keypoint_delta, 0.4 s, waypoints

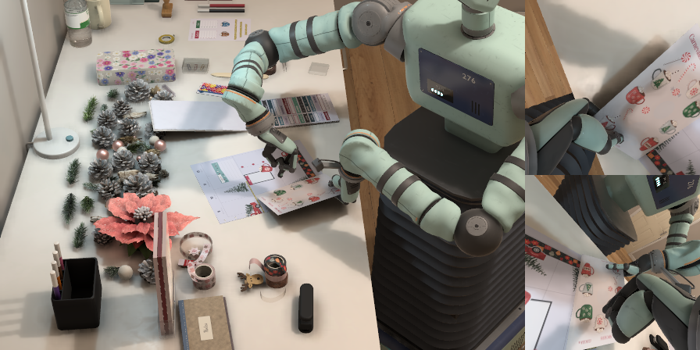R 44 1235 1482, -9 98 -19, 96 3 -27, 0, tips 18 37 68, 15 39 104, 5 37 63. L 161 1273 1484, -36 51 78, -36 -85 39, 0, tips 13 -34 103, 18 -40 105, 4 -42 104. Camera 1300, 0 64 77, 100 0 0

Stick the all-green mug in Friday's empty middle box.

R510514503485491477486496486t500500500i500501501m500500500 L500500500500500500500500500t508468479i498524484m500513491
